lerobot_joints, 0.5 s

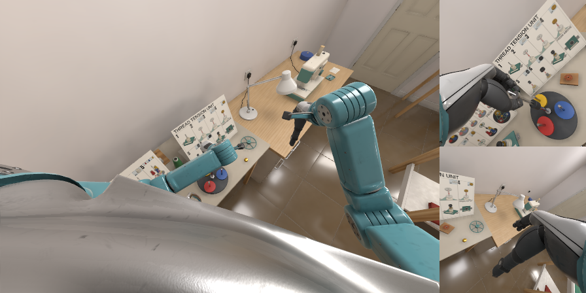R joints 35 15 -34 117 12 -107 39, 456 -123 1343, 0 0 -100, 100 0 0, 96, tips 15 -12 123, 21 106 124, 4 106 125. L joints 12 9 -43 100 -23 -107 93, 371 158 1135, 0 0 -100, -52 -86 0, 18, tips 15 -30 125, 24 -63 126, 7 -64 126. Torso joints 689. Base. Head 17 58. Camera 77 21 1733, 51 16 -84, 30 -95 0
{"right_j1.pos": 35.4, "right_j2.pos": 15.4, "right_j3.pos": -33.8, "right_j4.pos": 117.5, "right_j5.pos": 12.4, "right_j6.pos": -107.0, "right_j7.pos": 38.7, "right_grip.pos": 100, "right_thumb_x.pos": 15.0, "right_thumb_y.pos": -12.0, "right_thumb_z.pos": 123.1, "right_index_x.pos": 21.2, "right_index_y.pos": 105.6, "right_index_z.pos": 124.3, "right_middle_x.pos": 4.0, "right_middle_y.pos": 106.3, "right_middle_z.pos": 125.3, "left_j1.pos": 11.5, "left_j2.pos": 8.7, "left_j3.pos": -42.7, "left_j4.pos": 99.6, "left_j5.pos": -23.4, "left_j6.pos": -107.5, "left_j7.pos": 93.4, "left_grip.pos": 19, "left_thumb_x.pos": 15.3, "left_thumb_y.pos": -30.5, "left_thumb_z.pos": 124.8, "left_index_x.pos": 23.7, "left_index_y.pos": -63.3, "left_index_z.pos": 126.0, "left_middle_x.pos": 6.7, "left_middle_y.pos": -63.8, "left_middle_z.pos": 125.7, "t1.pos": 689.1, "forward.pos": 0.0, "left.pos": 0.0, "turn_left.pos": 0.0, "pan.pos": 17.4, "tilt.pos": 57.5}

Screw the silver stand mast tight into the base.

{"right_j1.pos": 35.5, "right_j2.pos": 15.3, "right_j3.pos": -33.9, "right_j4.pos": 117.4, "right_j5.pos": 12.3, "right_j6.pos": -107.1, "right_j7.pos": 38.8, "right_grip.pos": 100, "right_thumb_x.pos": 15.0, "right_thumb_y.pos": -12.0, "right_thumb_z.pos": 123.1, "right_index_x.pos": 21.2, "right_index_y.pos": 105.6, "right_index_z.pos": 124.3, "right_middle_x.pos": 4.0, "right_middle_y.pos": 106.3, "right_middle_z.pos": 125.3, "left_j1.pos": 10.4, "left_j2.pos": 21.0, "left_j3.pos": -47.7, "left_j4.pos": 108.9, "left_j5.pos": -14.8, "left_j6.pos": -93.6, "left_j7.pos": 79.1, "left_grip.pos": 0, "left_thumb_x.pos": 16.4, "left_thumb_y.pos": -46.6, "left_thumb_z.pos": 119.6, "left_index_x.pos": 22.6, "left_index_y.pos": -52.4, "left_index_z.pos": 123.2, "left_middle_x.pos": 5.7, "left_middle_y.pos": -54.6, "left_middle_z.pos": 122.6, "t1.pos": 689.0, "forward.pos": -0.1, "left.pos": 0.0, "turn_left.pos": 0.0, "pan.pos": 17.4, "tilt.pos": 57.5}
